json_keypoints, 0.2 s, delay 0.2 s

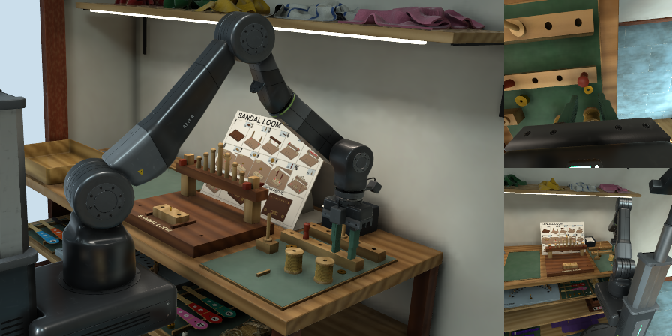R 578 -222 64, 0 0 -100, 0 -100 0, 38. Base. Camera -524 -1056 626, 66 70 -26, 73 -68 5
{"arm": {"points": [578.0, -222.1, 184.1, 578.4, -193.3, 64.1, 578.3, -250.8, 64.0]}, "base": [0.0, 0.0, 0.000]}

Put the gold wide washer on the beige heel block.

{"arm": {"points": [578.6, -222.7, 162.3, 577.8, -193.6, 42.3, 577.7, -251.2, 42.2]}}
